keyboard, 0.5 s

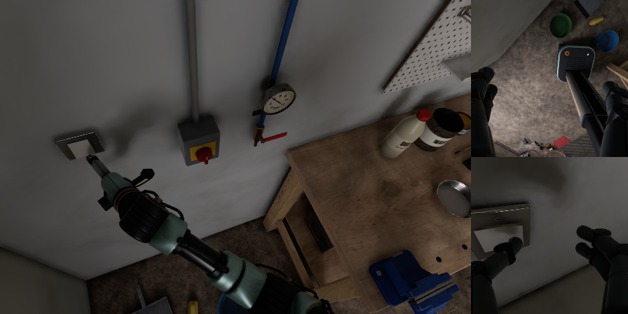R -270 669 327, -62 47 63, 34 88 -33, 66, tips 0 -42 145, 12 41 147, -12 41 147. L -123 563 -522, 0 100 0, 40 0 92, 126, tips 0 75 145, 12 -74 147, -12 -74 147. Camera 1865, 7 86 50, 100 -9 0

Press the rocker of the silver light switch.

R> a3 r1 w7
